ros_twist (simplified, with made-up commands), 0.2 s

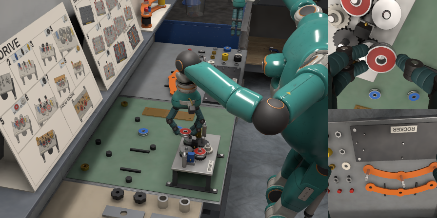R 321 -296 253, 0 0 -100, -1 100 0, 126, tips 0 -75 146, 12 74 147, -12 74 147. L 416 373 141, 1 1 -100, 93 36 1, 32, tips 0 25 145, 12 -24 146, -12 -25 146. Base. Camera 216 1522 919, 20 -83 -52, -97 -23 0

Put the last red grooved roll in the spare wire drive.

right_twist: {linear: {x: 0.000, y: 0.000, z: 0.000}, angular: {x: 0.00, y: 0.00, z: 0.00}}
right_gripper: {position: 0.126}
right_thumb: {thumb_x: 0.000, thumb_y: 0.000, thumb_z: 0.000}
right_index: {index_x: 0.000, index_y: 0.000, index_z: 0.000}
right_middle: {middle_x: 0.000, middle_y: 0.000, middle_z: 0.000}
left_twist: {linear: {x: -0.171, y: -0.040, z: 0.001}, angular: {x: 0.00, y: 0.00, z: 0.00}}
left_gripper: {position: 0.018}
left_thumb: {thumb_x: 0.000, thumb_y: 0.000, thumb_z: 0.000}
left_index: {index_x: 0.000, index_y: 0.000, index_z: 0.000}
left_middle: {middle_x: 0.000, middle_y: 0.000, middle_z: 0.000}
cmd_vel: {linear: {x: 0.000, y: 0.000}, angular: {z: 0.00}}
